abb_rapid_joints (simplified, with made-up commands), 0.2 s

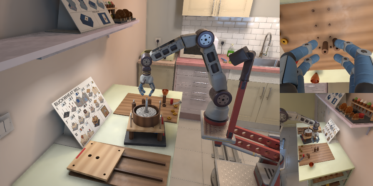R joints -12 19 100 -5 64 18, 811 82 151, -3 -9 -100, 100 -6 -2, 35, tips 18 -25 147, 18 25 146, -18 25 147, -18 -25 147. Torso joints 338. Base. Camera 554 1312 746, 22 -88 -43, -97 -25 1
MoveAbsJ [-11.5,18.6,100.2,-5.4,63.8,17.6], v10, fine, tool0;
g_MoveTo 34.6;
Set_thumb [18.4,-25.5,146.6];
Set_index [18.4,25.1,146.4];
Set_middle [-18.4,24.6,146.6];
Set_ring [-18.4,-24.6,146.6];
Set_torso [337.6];
Set_base [0.0,0.0,0.0];

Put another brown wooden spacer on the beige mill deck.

MoveAbsJ [-6.7,18.9,105.3,-6.8,60.2,34.4], v300, fine, tool0;
g_MoveTo 34.5;
Set_index [18.4,25.3,146.4];
Set_middle [-18.4,24.9,146.7];
Set_ring [-18.4,-24.9,146.7];
Set_base [0.0,0.1,0.0];
